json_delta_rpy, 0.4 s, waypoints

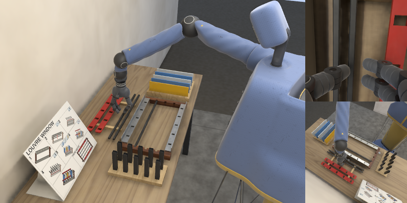R 902 -24 58, 0 0 -100, 92 39 0, 19, tips 0 -22 177, 15 20 178, -15 20 178. Base. Camera -242 1155 1213, 51 -66 -55, -78 -62 3

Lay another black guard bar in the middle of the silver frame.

{"arm": {"position": {"x": 2.5, "y": 0.7, "z": -25.1}, "rotation": {"roll": 0.0, "pitch": -0.1, "yaw": 0.0}, "grip": 0.12, "thumb": {"thumb_x": 0.0, "thumb_y": -0.1, "thumb_z": 0.0}, "index": {"index_x": 0.0, "index_y": -0.8, "index_z": 0.0}, "middle": {"middle_x": 0.0, "middle_y": -0.8, "middle_z": 0.0}}, "base": {"forward": -0.1, "left": 0.1, "turn_left": 0.0}}
